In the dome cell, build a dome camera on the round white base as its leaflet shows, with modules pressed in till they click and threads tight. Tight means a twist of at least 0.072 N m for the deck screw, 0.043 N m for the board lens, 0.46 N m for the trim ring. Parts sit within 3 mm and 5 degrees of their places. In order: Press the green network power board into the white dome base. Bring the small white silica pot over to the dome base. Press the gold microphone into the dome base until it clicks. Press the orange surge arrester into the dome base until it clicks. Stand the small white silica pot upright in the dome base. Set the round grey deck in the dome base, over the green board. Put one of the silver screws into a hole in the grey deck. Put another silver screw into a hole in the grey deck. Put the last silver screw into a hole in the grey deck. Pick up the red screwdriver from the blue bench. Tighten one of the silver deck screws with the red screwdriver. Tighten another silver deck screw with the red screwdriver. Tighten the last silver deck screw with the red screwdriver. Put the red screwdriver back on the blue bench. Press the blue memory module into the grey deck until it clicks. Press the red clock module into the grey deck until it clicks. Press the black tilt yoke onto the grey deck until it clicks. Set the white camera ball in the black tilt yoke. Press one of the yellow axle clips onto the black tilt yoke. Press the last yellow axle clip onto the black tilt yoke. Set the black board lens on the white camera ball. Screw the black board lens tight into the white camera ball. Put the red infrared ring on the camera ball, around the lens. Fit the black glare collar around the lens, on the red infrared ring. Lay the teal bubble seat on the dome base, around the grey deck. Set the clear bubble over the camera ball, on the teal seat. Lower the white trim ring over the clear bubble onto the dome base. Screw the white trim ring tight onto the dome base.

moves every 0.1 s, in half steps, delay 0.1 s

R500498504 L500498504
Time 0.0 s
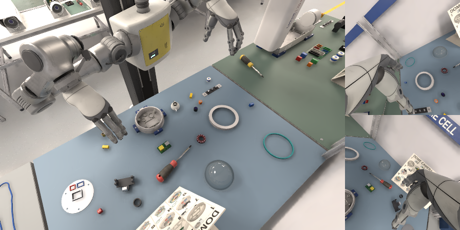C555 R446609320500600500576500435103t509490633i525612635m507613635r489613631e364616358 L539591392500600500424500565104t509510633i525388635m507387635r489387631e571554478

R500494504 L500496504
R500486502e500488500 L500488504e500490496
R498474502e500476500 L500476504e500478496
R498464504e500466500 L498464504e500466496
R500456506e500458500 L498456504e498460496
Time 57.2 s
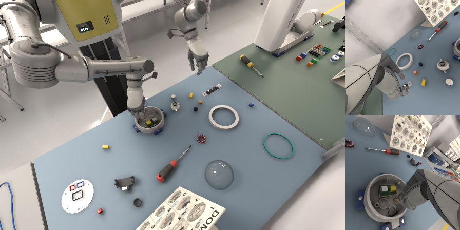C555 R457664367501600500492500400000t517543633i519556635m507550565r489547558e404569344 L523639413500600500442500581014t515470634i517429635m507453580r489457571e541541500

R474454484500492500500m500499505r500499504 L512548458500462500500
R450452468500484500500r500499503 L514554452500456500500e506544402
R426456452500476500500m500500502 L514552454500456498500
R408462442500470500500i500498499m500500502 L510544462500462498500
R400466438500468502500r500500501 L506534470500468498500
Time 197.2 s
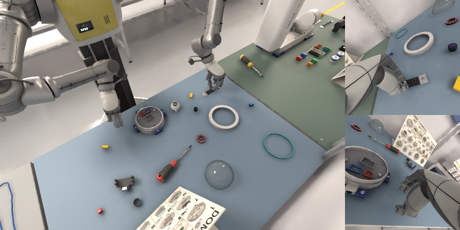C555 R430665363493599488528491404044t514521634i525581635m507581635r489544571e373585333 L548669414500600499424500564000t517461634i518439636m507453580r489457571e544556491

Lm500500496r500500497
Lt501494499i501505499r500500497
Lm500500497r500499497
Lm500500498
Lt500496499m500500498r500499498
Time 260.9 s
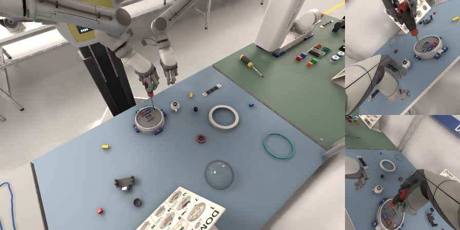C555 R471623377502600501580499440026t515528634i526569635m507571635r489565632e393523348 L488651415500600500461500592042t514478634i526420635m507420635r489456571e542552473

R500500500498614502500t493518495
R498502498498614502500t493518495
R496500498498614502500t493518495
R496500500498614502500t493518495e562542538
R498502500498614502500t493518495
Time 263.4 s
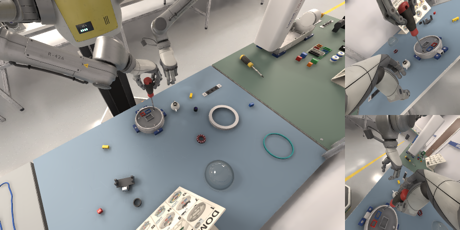C555 R471624378500600502589499546026t515528633i526569635m507571635r489565632e381528340 L488651415500600500461500592042t514478634i526420635m507420635r489456571e542552473

R498500498498562498500t493518495e562416584
R496500494496532500500t493518495
Rt493518495
R494500496498502498500t493518495
Rt493518495
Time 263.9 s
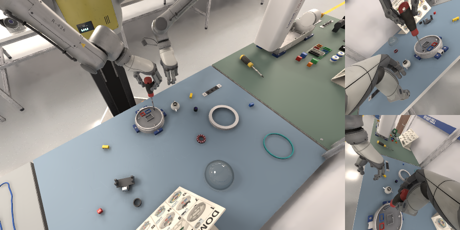C555 R471624378501600501600499501026t515528633i526569635m507571635r489565632e392507357 L489651415500600500461500592042t514478634i526420635m507420635r489456571e542552473

Rt493518495
Rt493518495
Rt493518495
Rt493518495
Rt493518495
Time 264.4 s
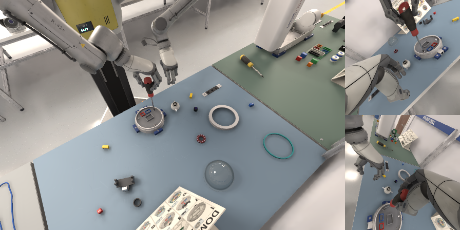C555 R471624377502600501600498500026t515528633i526569635m507571635r489565632e392507357 L489651415500600500461500592042t514478634i526420635m507420635r489456571e542552473

Rt493518495
Rt493518495
R498496500t493518495
R498492500t493518495e492506492
R498488500t493518495i498490497e488504492
R496486502500490500500t493518495
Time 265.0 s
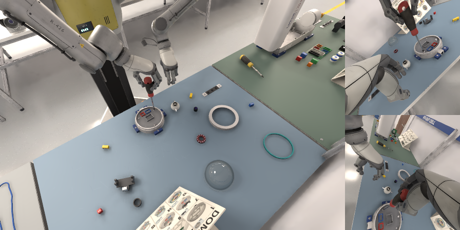C555 R471623377502600501600498500026t515528633i526569635m507571635r489565632e392507357 L489651415500600500461500592042t514478634i526420635m507420635r489456571e542552473

R496484504500464500500t493518495
R496488502500436500500t493518495
R496494496500410500500t493518495
R494498492500394500500t493518495
R494498490502388500500t493518495
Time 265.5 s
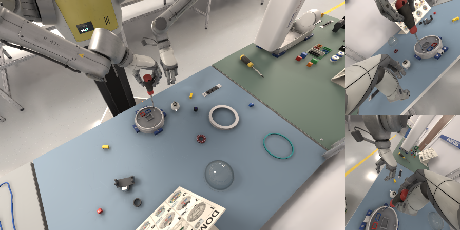C555 R470621377501600500581500559026t515528633i525569635m507571635r489565632e380528340 L488651415500600500461500592042t514478634i526420635m507420635r489456571e542552473

R498498496502386500500t493518495
R500498502502386500500t493518495
R500498502502386502500t493518495
R500498502500386502500t493518495
R500498500500386502500t493518495
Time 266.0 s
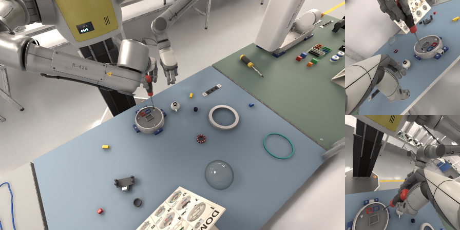C555 R470621376501600502501498600026t515528633i525569635m507571635r489565632e390545338 L489651415500600500461500592042t514478634i526420635m507420635r489456571e542552473

R500498500498386502500t493518495e606510562
R500498502498386502500t493518495e602492572
R500496502496386502500t493518495
R500496502496386502500t493518495
R500496502496386502500t493518495
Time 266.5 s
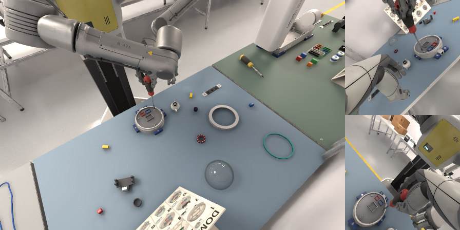C555 R471621376500600501415499552026t515528633i525569635m507571635r489565632e414546353 L489651415500600500461500592042t514478634i526420635m507420635r489456571e542552473

R500498502496386502500t493518495
R498498502496386500500t493518495
R498496502498386500500t493518495e514448536
R498496504498386500500t493518495
R498496504496386500500t493518495
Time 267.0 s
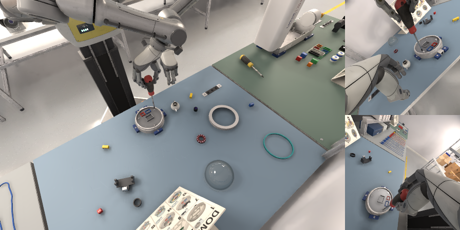C555 R471621376500600500411500453026t515528633i525569635m507571635r489565632e422536364 L489651415500600500461500592042t514478634i526420635m507420635r489456571e542552473

R498496504498386500500t493518495
R498496502498386500500t493518495
R496496502498386500500t493518495e456468474
R496496504498386500500t493518495
R496496504500386498500t493518495
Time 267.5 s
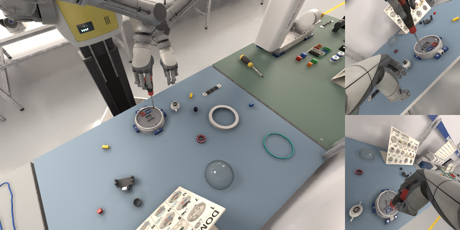C555 R471621377500600499495499400026t515528633i525569635m507571635r489565632e415524363 L489651415500600500461500592042t514478634i526420635m507420635r489456571e542552473

R496498504500386498500t493518495
R494498504500388500500t493518495e416488446
R494498502500386500500t493518495
R494500502502386498500t493518495e406504446
R492502500502392498500t493518495
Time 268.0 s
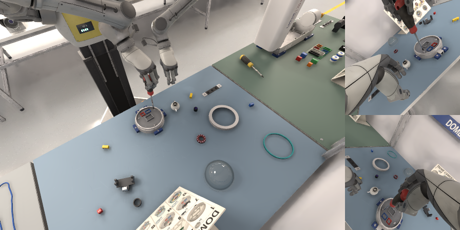C555 R471621377500600499583499445026t515528633i525569635m507571635r489565632e395520350 L489651415500600500461500592042t514478634i526420635m507420635r489456571e542552473

R492500502502410498500t493518495
R496498500502436498500t493518495
R500498500502468498500t493518495
R500498500502490498500t493518495
R498498502t493518495
